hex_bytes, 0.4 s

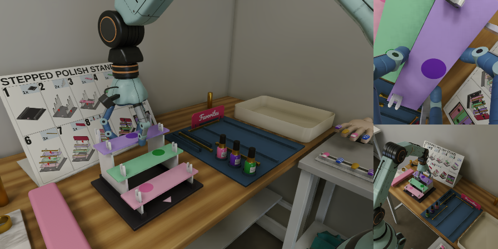R -139 266 540, 1 100 -2, -70 2 72, 70, tips 0 -45 147, 36 21 146, -36 21 146. Base. Camera 393, 0 40 92, 100 -1 0

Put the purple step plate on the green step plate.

80180583E80080080079B80077281083785680A7C7857806800800800
